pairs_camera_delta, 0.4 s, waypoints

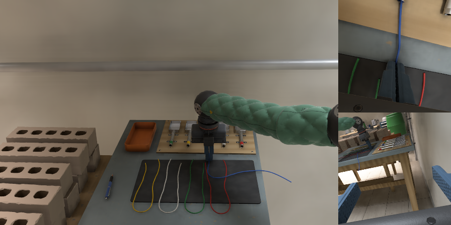R 871 -44 1576, -99 10 7, 3 -37 93, 110. L 136 149 1441, 7 84 54, 99 -1 -11, 1. Camera 1544, -5 -92 -39

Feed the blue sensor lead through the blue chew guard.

R: position x=+0 y=+0 z=+0 rotation rx=+0.0 ry=+0.0 rz=+0.1 | L: position x=-4 y=-24 z=+43 rotation rx=+0.1 ry=+0.5 rz=+0.1 grip=-1
